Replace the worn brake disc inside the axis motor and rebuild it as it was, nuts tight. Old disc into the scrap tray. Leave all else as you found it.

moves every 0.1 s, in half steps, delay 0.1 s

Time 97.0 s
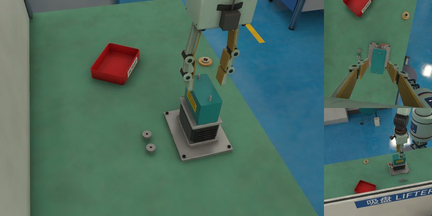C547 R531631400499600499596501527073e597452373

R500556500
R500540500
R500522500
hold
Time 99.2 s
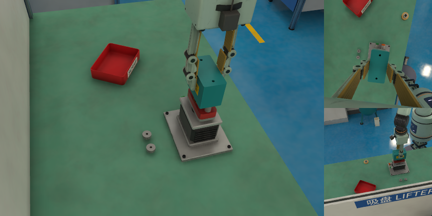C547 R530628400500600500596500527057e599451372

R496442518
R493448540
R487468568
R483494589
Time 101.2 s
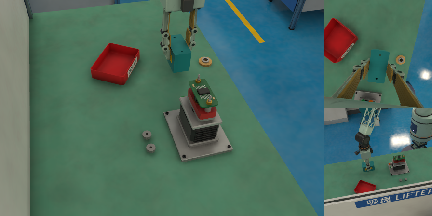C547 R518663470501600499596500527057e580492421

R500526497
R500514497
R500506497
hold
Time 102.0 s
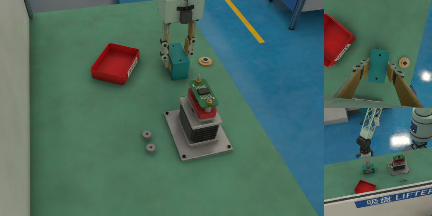C547 R518670470500600500596500527057e578496422

hold
hold
hold
R500492500
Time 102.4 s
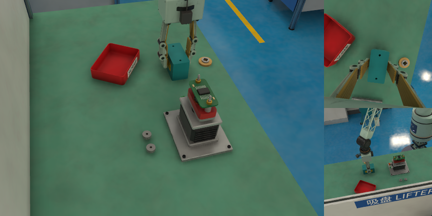C547 R518670470500600500596500527071e578496422

R500476500
R502454499
R500434497
R502426486
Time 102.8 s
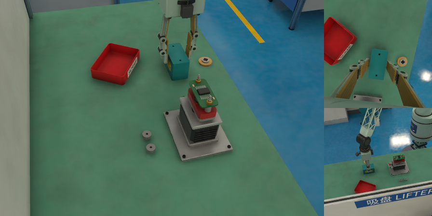C547 R518664470500600500596500527071e580493421

R506434462
R511442439499500498497
R513442425
R515440415499500498495
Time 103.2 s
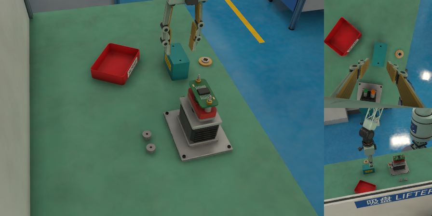C547 R519649460499600501596500527071e585481413

R516442412
R516444409
R516446409
R518446408
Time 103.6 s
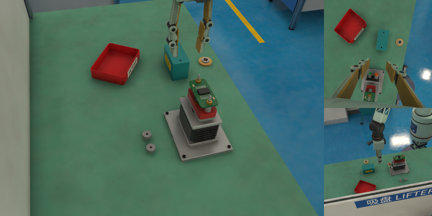C547 R523637441499600502596501527066e591467399

R517450408
R516454407496500498497
R517458404
R517466404
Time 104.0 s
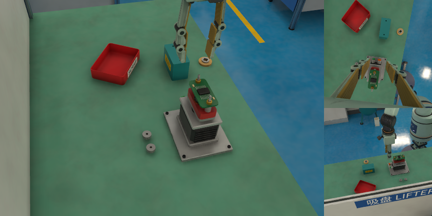C547 R527626421499600502596501527066e597456384

R515480405
R514502416
R510530441
R506552468
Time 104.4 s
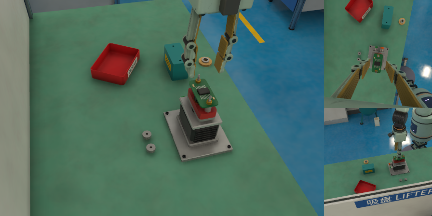C547 R530623402499600502596500527063e602449372

R501564489
R499556498
R500540500
R502522499
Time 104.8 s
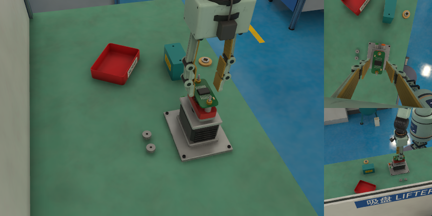C547 R530636400500600500596500527063e594454373

hold
hold
R500500500
hold
R500500500500500500479
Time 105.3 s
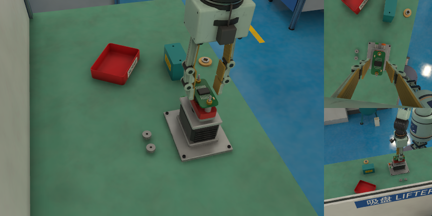C547 R531637400500600500596500527063e593456374

hold
hold
hold
hold
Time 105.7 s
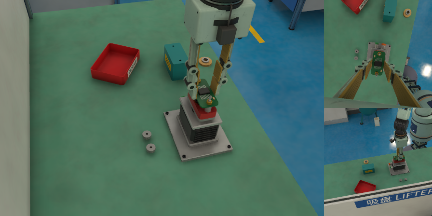C547 R531637400500600500596500527047e593456374

hold
R500494500500500500493
R500480500500500500504
R500464500
R500450500
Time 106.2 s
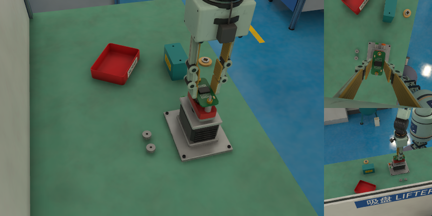C547 R531636400500600500596500527047e594455374

R498444491
R495442474
R489450450
R487468424
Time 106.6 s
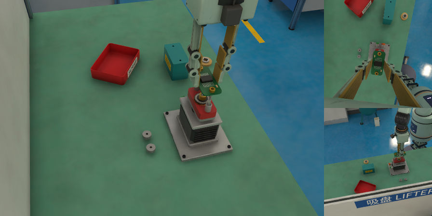C547 R530624397499600500596501527047e601449370

R483492407
R483518402
R485538408
R486556417
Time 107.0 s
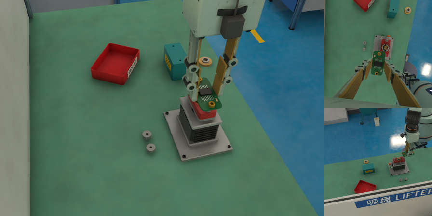C547 R527621379500600502596499527047e601447358

R489570427
R491582439
R491590449
R494594459
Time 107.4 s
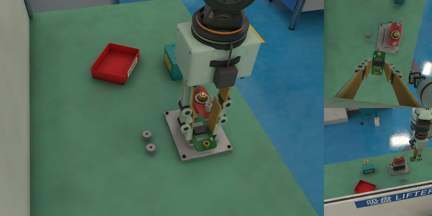C547 R524636363501600501596499527047e590453352

R495598471
R497600480
R499600486
R499592493
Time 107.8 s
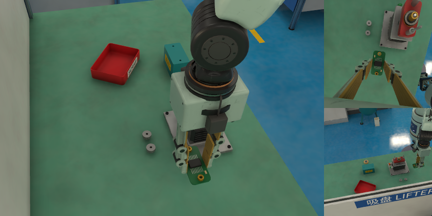C547 R523656356501600501596499527047e574466349

R500578497
R502558499
R502540499
R501524502
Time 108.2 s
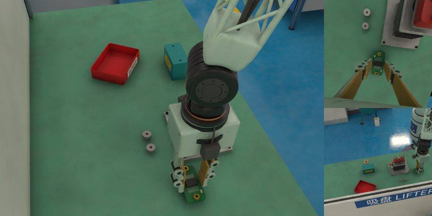C547 R523674354500600500596500527047e563478350

R501514502
R500506500
R500502500
hold
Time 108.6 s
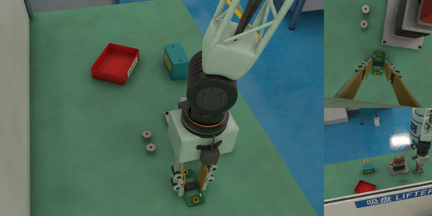C547 R523677354500600500596500527047e560480350

hold
R500502500500500500514
hold
hold
hold
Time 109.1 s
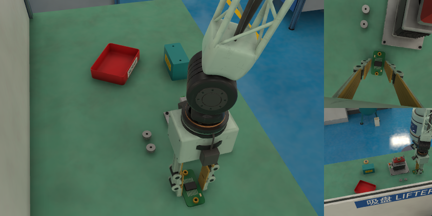C547 R523677354500600500596500527060e560481350

R500494500
R500478500
R501452502500500500495
R501424504
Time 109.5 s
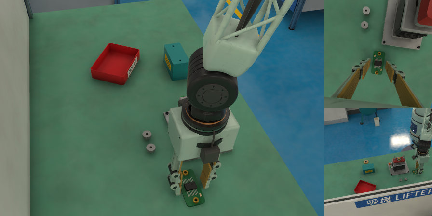C547 R523674354500600500596500527061e562479350

R503406510500500500490
R503400520
R505402529499500498494
R505404539
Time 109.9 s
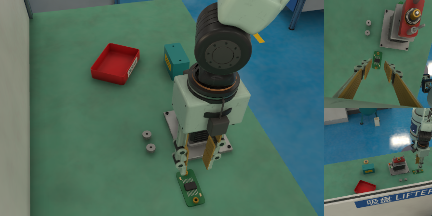C547 R524654357499600500596501527048e575465350

R508408552500500497495
R510414563
R509424571500502497495
R511432580
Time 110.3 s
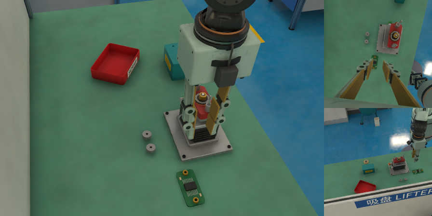C547 R526634369499600500596501527037e590453355

R513444589
R515456597
R516476596
R513502586
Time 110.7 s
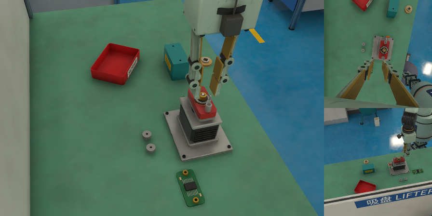C547 R529623388499600499597501526035e600448364

R509528567
R504554538
R503570513
R501570502
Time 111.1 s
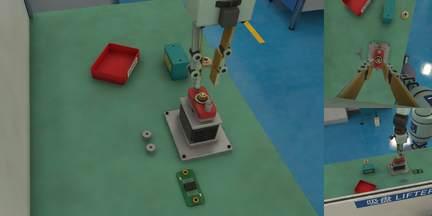C547 R530630400500600498597500526035e598451373

R500558500
R498538501
R501522502
hold
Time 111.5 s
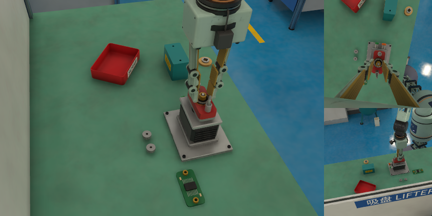C547 R530641400500600500597500526035e591458375

R500502500
hold
hold
R500500500500500500474
hold
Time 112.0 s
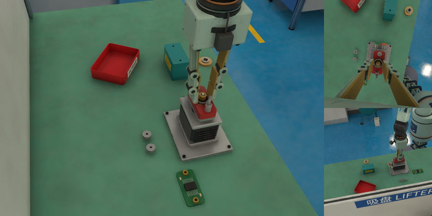C547 R530642400500600500597500526035e590458376

hold
hold
hold
R500500500
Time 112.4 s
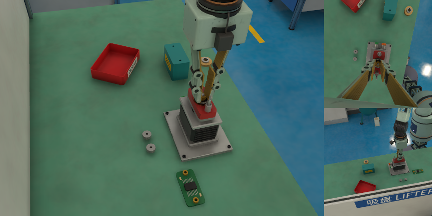C547 R530642400500600500597500526018e590458376

R500498500
R500490500
R500482500
R500476500
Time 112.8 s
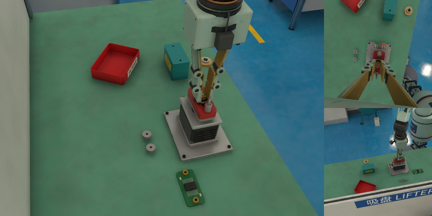C547 R531641400500600500597500526017e590458375

R500474500
R500468500
R500456500
R500448500
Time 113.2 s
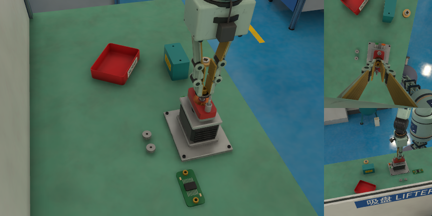C547 R530635400500600500597500526017e594455374

R496450501
R482450503
R461458508
R434482513
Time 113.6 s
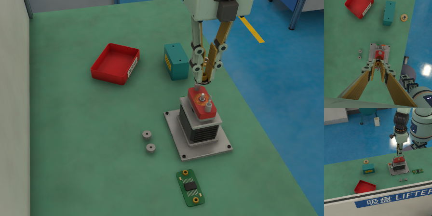C547 R528623400500600500597500526017e600450371

R412514517
R406542519
R412560517
R421576516
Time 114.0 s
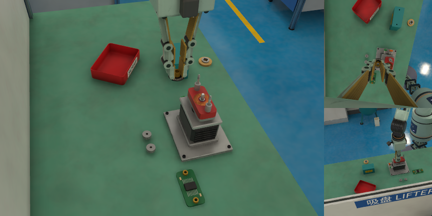C547 R510627404503600499597498526017e589458374

R430586514
R441594512
R453600508
R463604508
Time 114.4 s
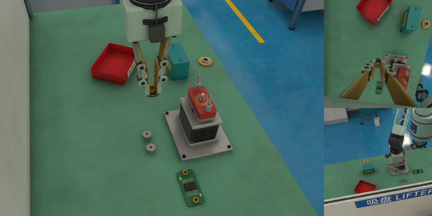C547 R496645407502600499597498526017e573474378

R474604505
R484600502
R493590501
R498568501
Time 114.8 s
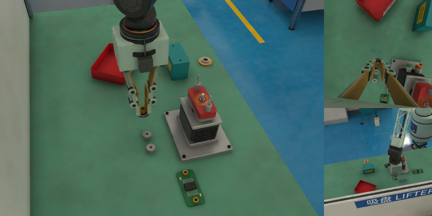C547 R491667408502600499597499526017e561489382

R501546502
R502530499
R502518499
R500508500
